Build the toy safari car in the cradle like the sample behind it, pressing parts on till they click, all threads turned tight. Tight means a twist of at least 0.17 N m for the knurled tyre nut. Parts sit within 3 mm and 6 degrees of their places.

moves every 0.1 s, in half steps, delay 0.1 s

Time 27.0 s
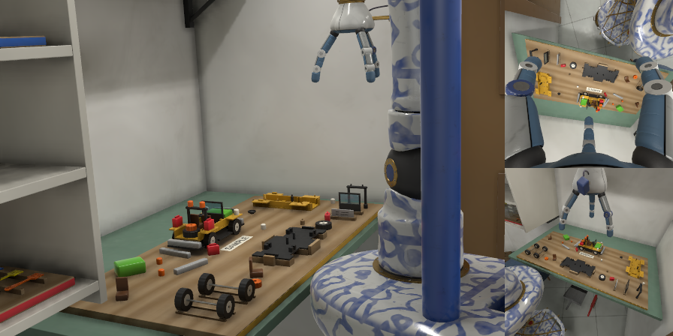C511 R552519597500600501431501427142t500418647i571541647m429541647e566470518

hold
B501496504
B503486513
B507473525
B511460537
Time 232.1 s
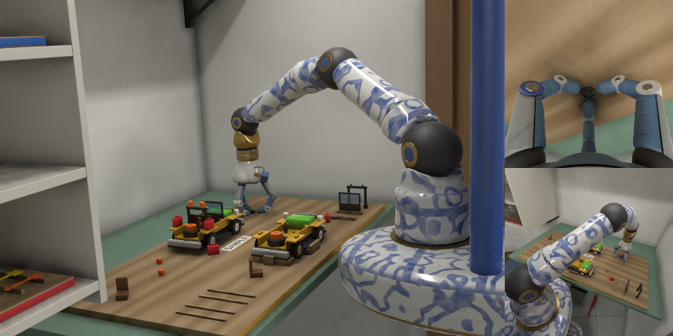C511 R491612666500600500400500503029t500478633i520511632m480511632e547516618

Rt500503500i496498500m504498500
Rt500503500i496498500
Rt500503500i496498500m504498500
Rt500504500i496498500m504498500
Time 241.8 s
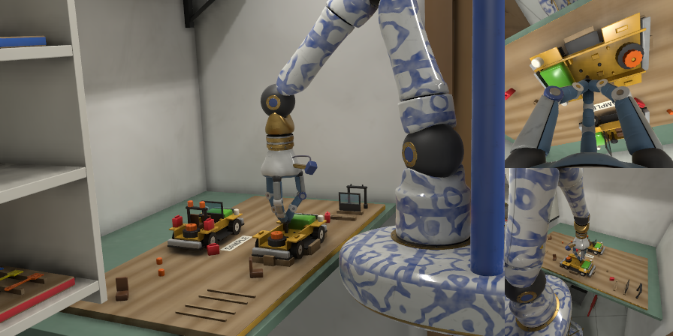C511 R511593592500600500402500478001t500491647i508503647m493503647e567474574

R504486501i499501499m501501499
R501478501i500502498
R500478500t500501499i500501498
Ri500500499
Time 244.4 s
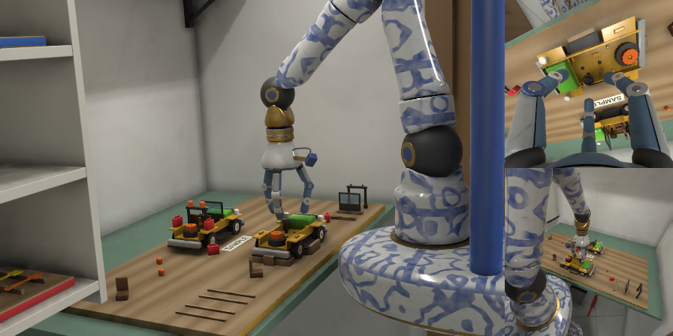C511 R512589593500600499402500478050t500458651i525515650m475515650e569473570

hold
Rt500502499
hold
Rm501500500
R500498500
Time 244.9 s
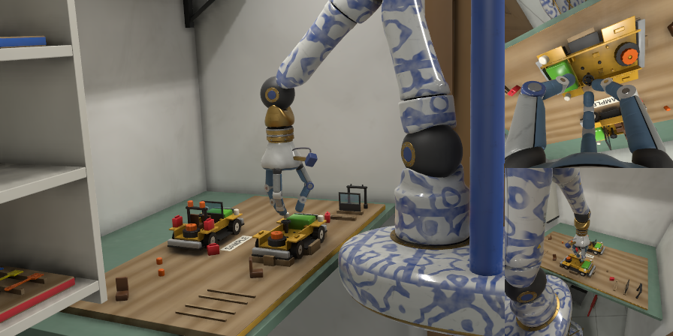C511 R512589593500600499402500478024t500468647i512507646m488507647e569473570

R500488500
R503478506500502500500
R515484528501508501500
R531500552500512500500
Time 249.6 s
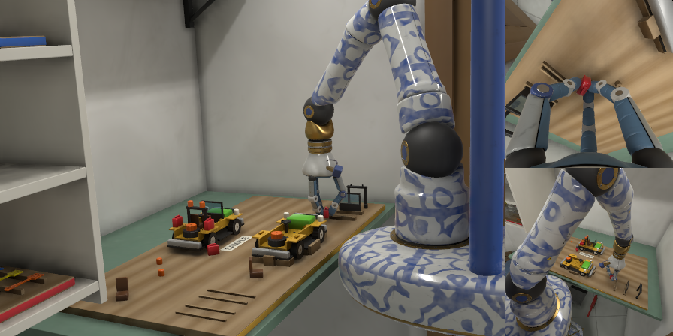C511 R536603638499600501401499515006t500479646i506503646m495502647e574482594

R452448434500510500500
R440466418499514499500
R435474411499516499500
R435478411499516499500
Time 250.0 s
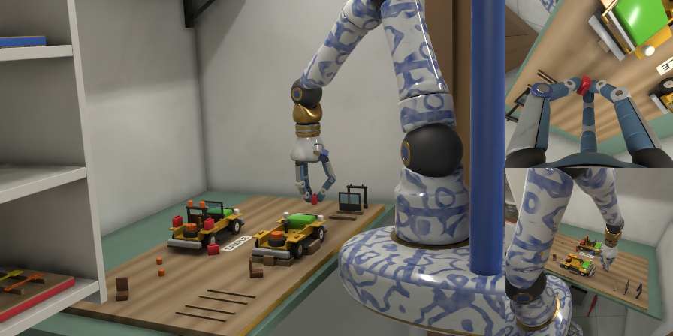C511 R527591625500600501403499522006t500479646i506503646m495502647e572476582

R434480409499516501500
R433480411499516501500
R434480409497516500500
R434480409499514499500
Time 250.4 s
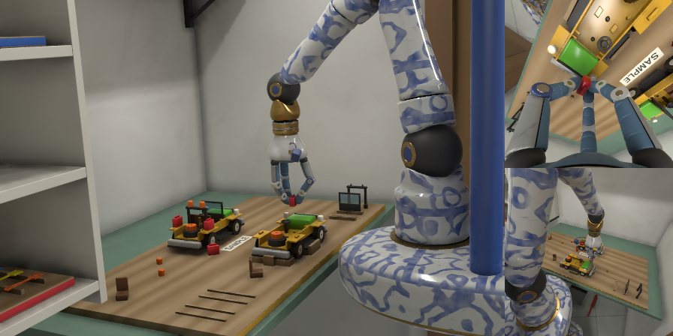C511 R513587606500600501406499534006t500479646i506503646m495502647e568474573

R434482412499514499500
R439496419499514501500
R452524434499512501500e468512517
R468540457499508501500
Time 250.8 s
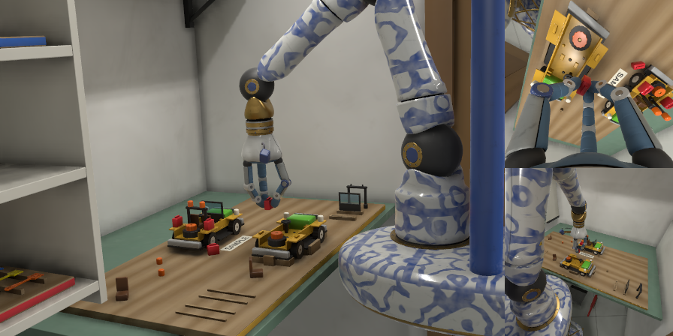C511 R500584587501600501410500544006t500479646i506503646m495502647e563474569

R485538481
R495526493
hold
R500502503500500500500
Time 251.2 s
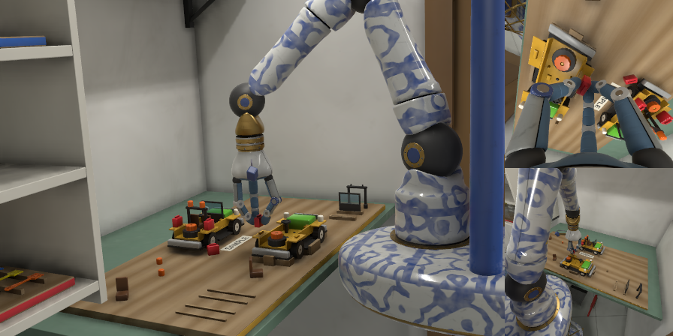C511 R496591581500600500412500547006t500479646i506503646m495502647e558477573

hold
R501500501
hold
hold
hold
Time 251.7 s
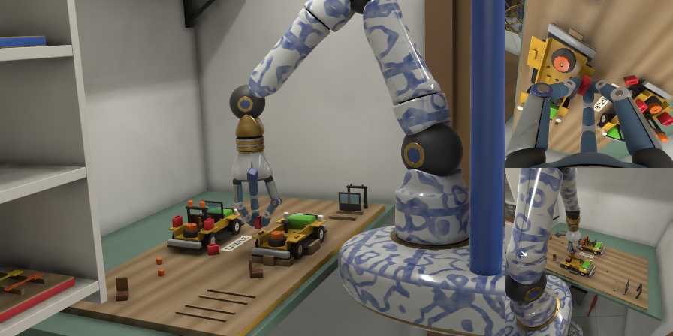C511 R496592581500600500412500547006t500479646i506503646m495502647e557477574

R503504500501498501500
R503510500504496501500
R503514500
R501514499501500501500
R500508500
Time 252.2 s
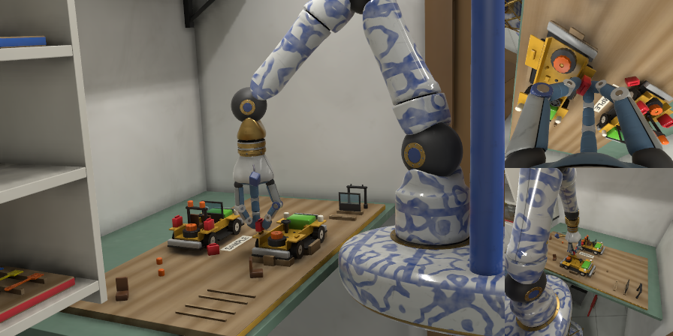C511 R496593582500600502411499545006t500479646i506503646m495502647e557477573

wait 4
Rt500526486i470483473m531483472
R500502500t500537475i460477453m541477451
R500506500t500538473i459477450m542477448
R500512500
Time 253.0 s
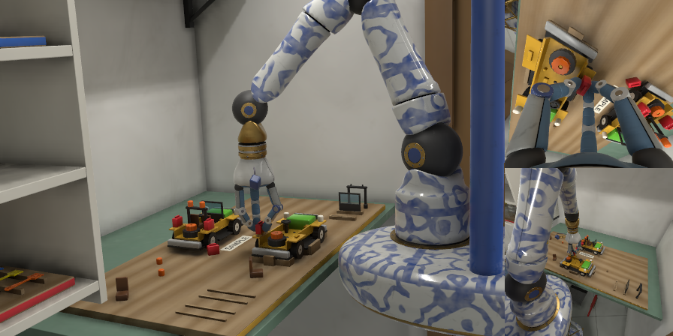C511 R496595582499600502411498546005t500480646i505502646m496502646e556477574

R500518500
R500522500
R500528500
R500532500m541476449
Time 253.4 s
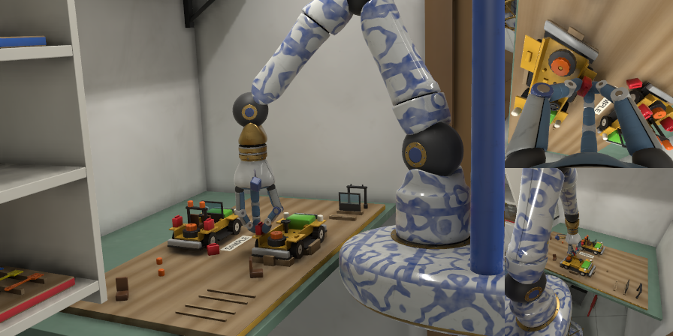C511 R496596582499600502411498545004t500481645i505503646m496503646e556477574

Rt500535476
hold
R499530501
hold
R500528500
R500520500
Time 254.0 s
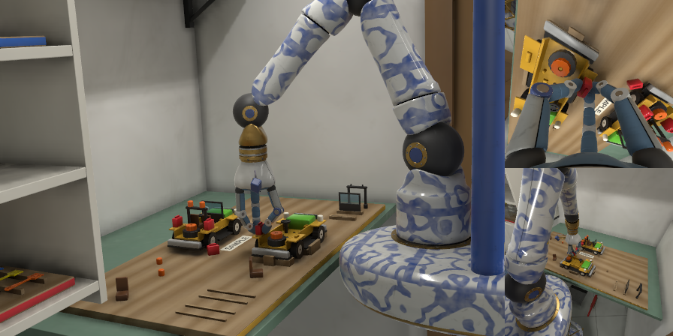C511 R496596581499600502411498545004t500482644i505503645m496503646e555478575

R500510500
R499502501
R500494500
R500494500
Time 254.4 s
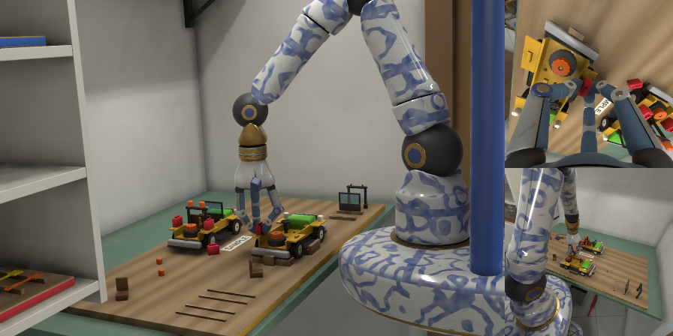C511 R496596581499600502411498545004t500481644i505503646m496503646e556478574

R500494500
hold
hold
hold
R500502500t500520490i475485479m526485478
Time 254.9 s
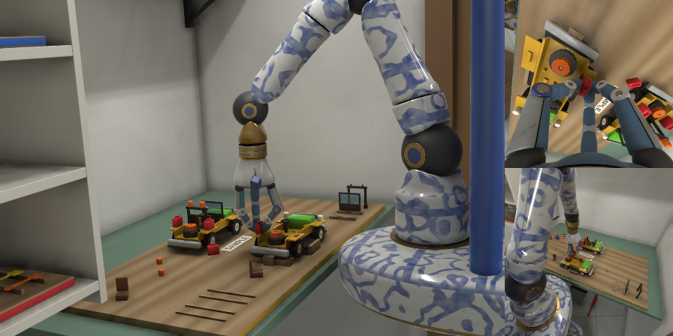C511 R496595581499600502411498546004t500481644i505503646m496503646e556477574

R500506500t500499500i499500500m501500500
Ri501500500m499500500
Rt500499500i501500500m499500500
Rt500499500i501500499m499500499
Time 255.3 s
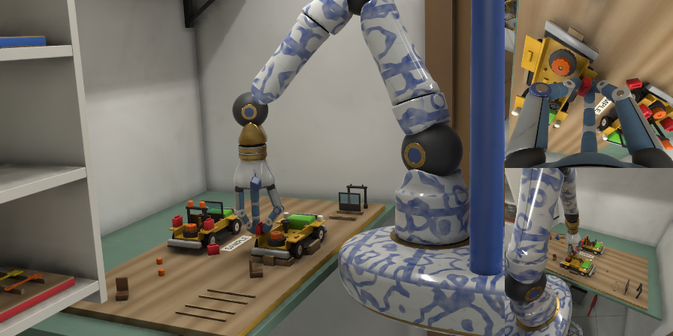C511 R496596581499600502411498545010t500478645i507505647m494505647e556477574

Rt500498500i501500499m499500499
Rt500490500i510505499m490505499
Rt500486501i514508500m482509499
R500500500t500491501i514507500
Rt500498501m490505501
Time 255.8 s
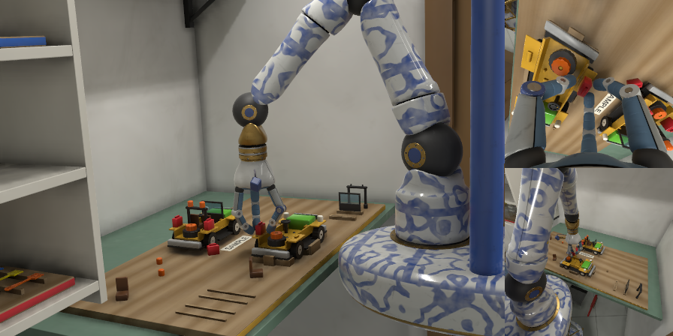C511 R496596581499600502411498546032t500467646i516510646m483510646e556477574

Rm497502501
Rt500502500
Rt500503500
Rt500504500
Rt500504501
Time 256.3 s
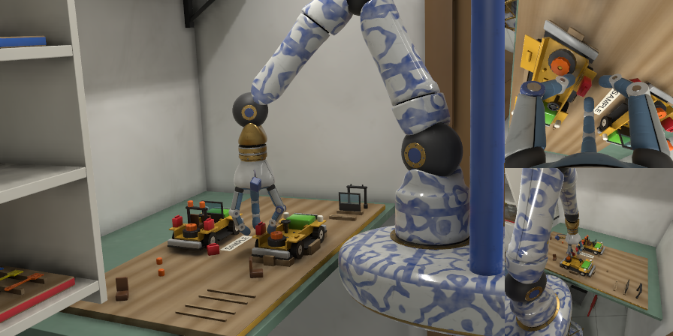C511 R496596581499600502411498546040t500468646i523513646m477514647e556477574

Rt500504500
hold
hold
R500490500t500498500i502502501m498501500
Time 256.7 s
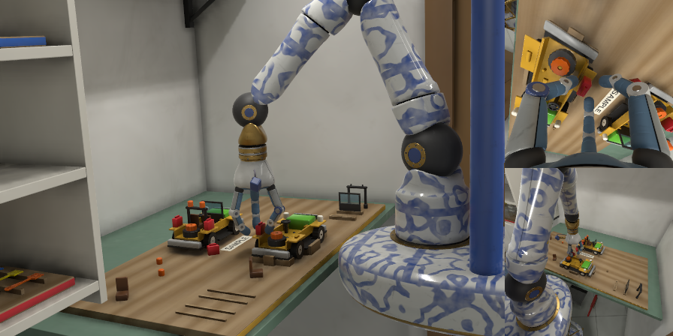C511 R496596581499600502411498546037t500473647i523513646m477514647e556477574

R500476500t500492500i507504501m493504500
R496460499t500487500i512507500m488506500
R488456495497504500500t500483500i515509500m485508500
R470476489492510500500t500482500i516509500m484509500
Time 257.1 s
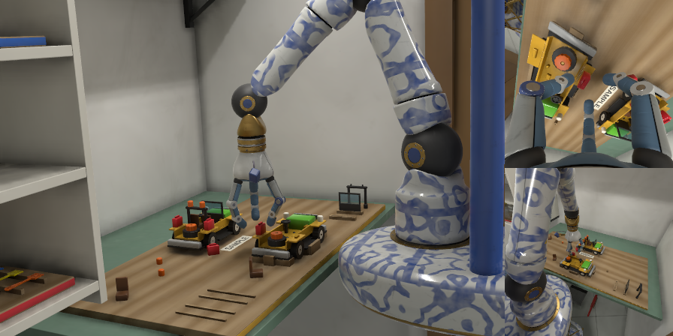C511 R496590581499600502411498546055t500464647i530518647m469518647e558476572

R450502484485518502500t500482500i517510500m484510500
R431520480482522502500t500482500i517510500m483510500
R425526475479526502500t500482500i517510500m483510500
R430524476480524501500t500482499i516509499m483510499
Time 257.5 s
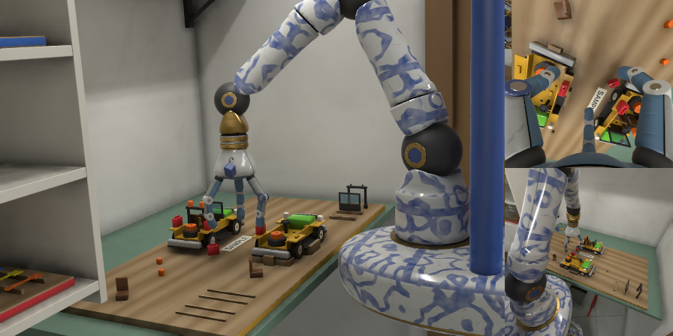C511 R484590577498600491418503557100t500441647i550529647m450529647e553479576

R438520479483522501500t500482499i516509499m484509499
R454514485487516502500t500485500i513508499m487508499
R473510491492510503500
R487504496496504502500
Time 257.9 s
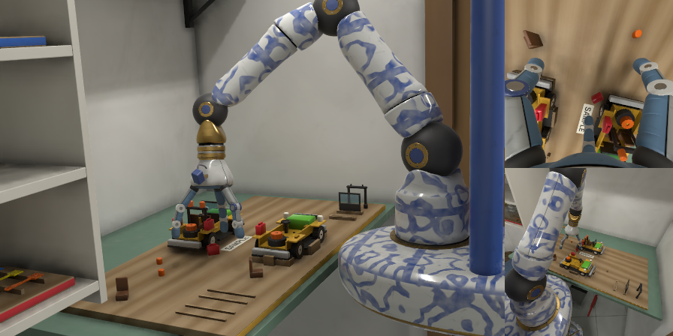C511 R473594573496598480427510567142t500420646i569540646m431540646e543486582

hold
R500500500
hold
hold
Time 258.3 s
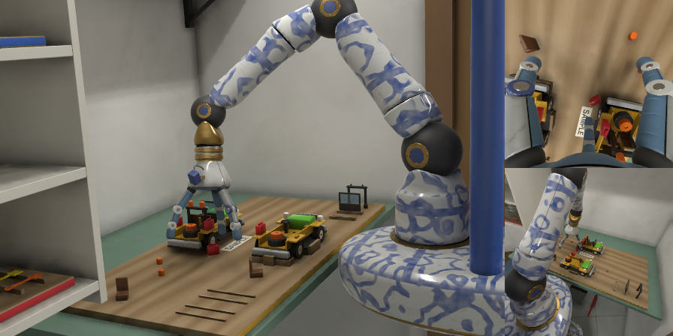C511 R472595572495598479428511568142t500418647i571541646m429541646e542487583

hold
R500510497
R500520494
R498530493501500501500
R498534493
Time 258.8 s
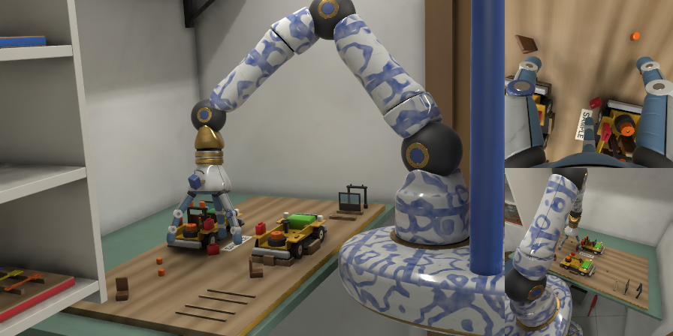C511 R472597572495598479428511568142t500418647i571541646m429541646e541488583

R497532492500500503500
R497524492e492510509
R494512486e492508503
R488504481e490504496
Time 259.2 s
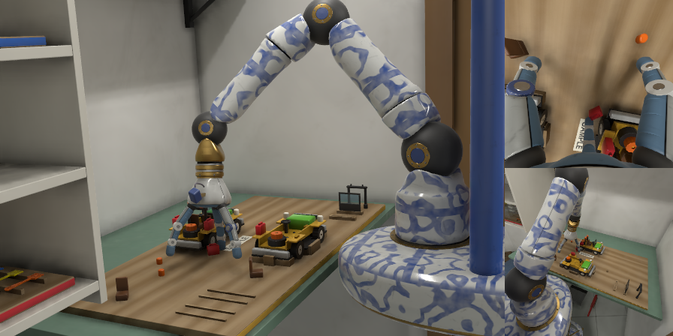C511 R471603570494598480428510568142t500418647i571541646m429541646e538490585

R483500477e488504489
R483500474e487504488
R483498474e488504489
R483498477e487504491
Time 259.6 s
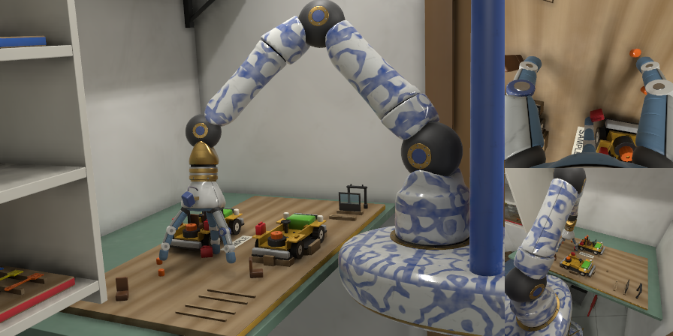C511 R468604565494598480427510568142t500418647i571541646m429541646e536492583

R488496484e493500493
R494488492e501496496
R500472503
R505458510
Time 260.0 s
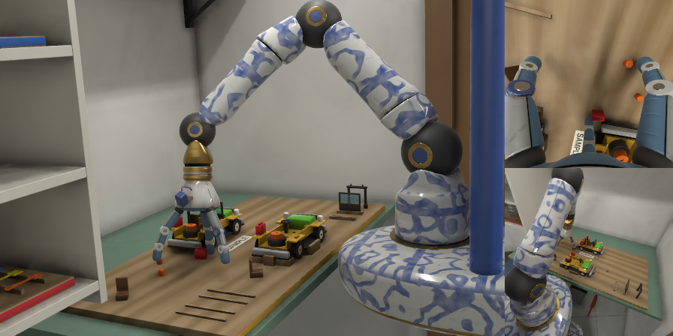C511 R466602562494598480427510568142t500418647i571541646m429541646e534492581

R505458510
R503468508
R502482504
R501494501
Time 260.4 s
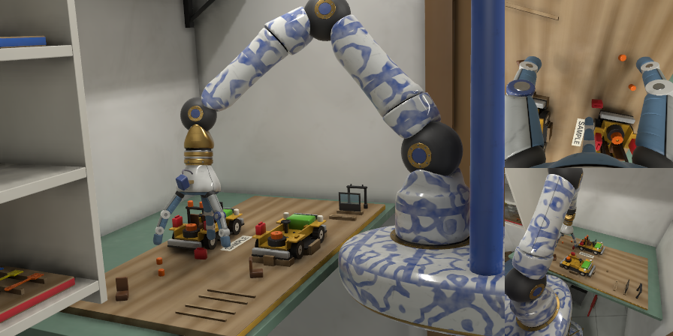C511 R466594564494598480427509568142t500418647i571541646m429541646e538488580

hold
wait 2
Rt500506500i493495500m507496500
Rt500513502i484490503m514492503
Rt500532506i468481506m532481506
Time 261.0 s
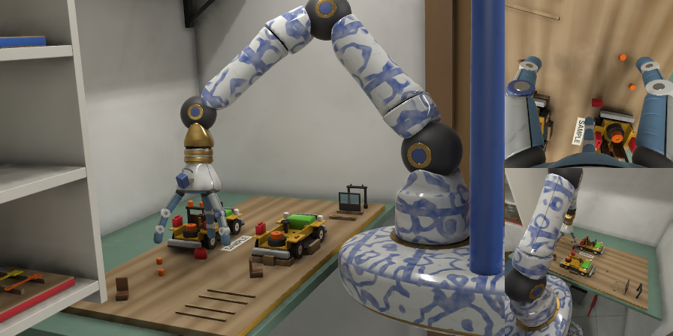C511 R467594564494598480427510568142t500419647i569540646m431540647e539488580

Rt500533505i469482503m531482503
Rt500528501i471483500m530482500
Rt500517498i473484497m528484497
Rt500512496i476487496m524486496
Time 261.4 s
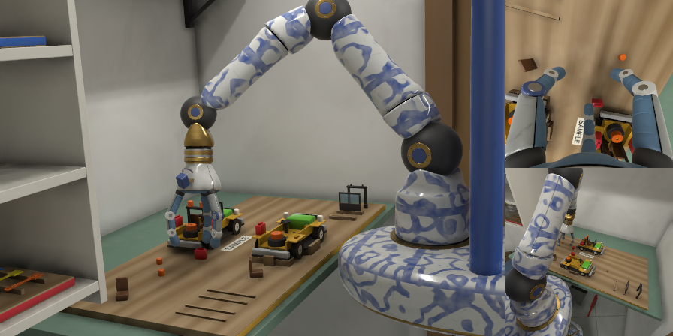C511 R467594564494598480427510568070t500454652i536521651m464521651e539488580

Rt500511496i483490497
Rm510494497
Rt500504498
hold
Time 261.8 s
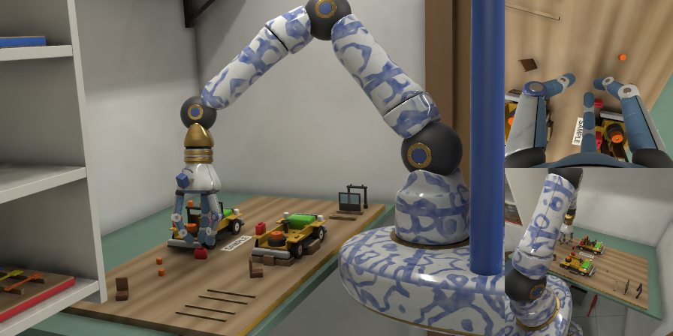C511 R467594564494598480427510568026t500469648i513508647m486508647e539488580

hold
R500486500501498501500
R499474501501494501500
R499478504507480504500
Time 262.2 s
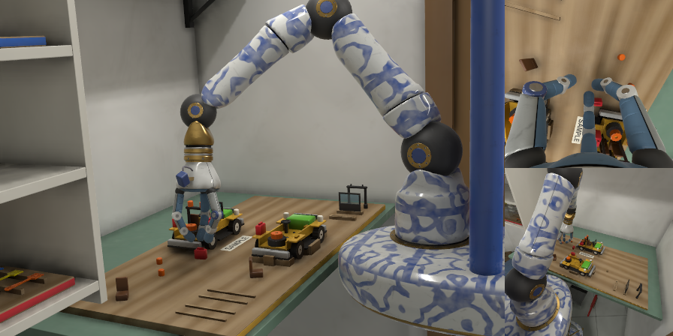C511 R466592564493598480427509567023t500470647i512507647m488507646e539488580

R500492508513462507500
R499504510517446508500
R498510511520436508500
R496514513523432505500
